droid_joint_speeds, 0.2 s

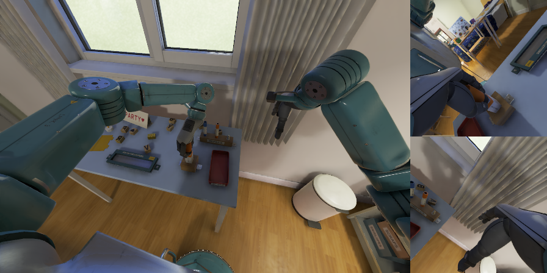R joints 73 19 -45 105 33 -109 50, 565 -108 247, 0 0 -100, 100 0 0, 96, tips 15 -12 123, 21 106 124, 4 106 125. L joints 96 25 -100 73 115 -107 -138, 467 184 118, 0 0 -100, 99 -13 0, 19, tips 13 -29 124, 24 -62 125, 7 -64 125. Torso joints 253. Base. Camera 167 23 548, 66 20 -73, 29 -96 0

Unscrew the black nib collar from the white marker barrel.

[0.01, 0.00, 0.01, 0.01, 0.01, -0.01, 0.00, 0.00, 0.000, 0.000, 0.000, 0.000, 0.000, 0.000, 0.000, 0.000, 0.000, -0.03, 0.42, 0.09, 0.13, 0.49, 0.62, 1.24, 0.96, 0.000, 0.000, 0.000, 0.004, -0.004, -0.005, 0.000, 0.000, 0.000, -0.005, 0.000, 0.000, 0.00]
